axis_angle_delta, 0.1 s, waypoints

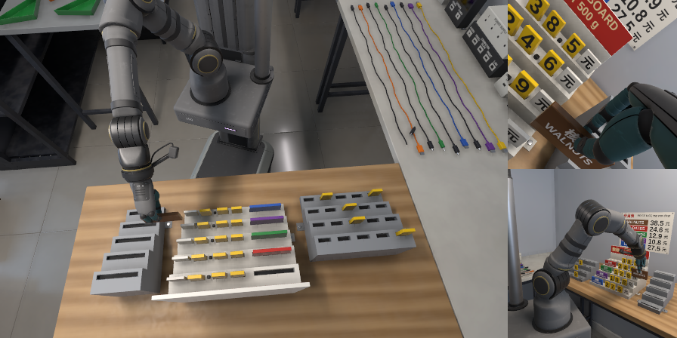R 562 73 989, 10 4 -99, 93 36 11, 0, tips 13 29 104, 14 45 106, 5 37 53. Base. Camera 683 362 1625, -43 -14 -89, -29 96 -1

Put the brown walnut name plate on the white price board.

position: -0.1 11.7 2.4; rotation: 0.96 -0.20 -0.21 0.2; gripper: 0.1; thumb: 0.1 0.8 -0.3; index: 0.2 -0.9 -0.3; middle: 0.0 0.0 0.0
base: 0.1 -0.1 0.0
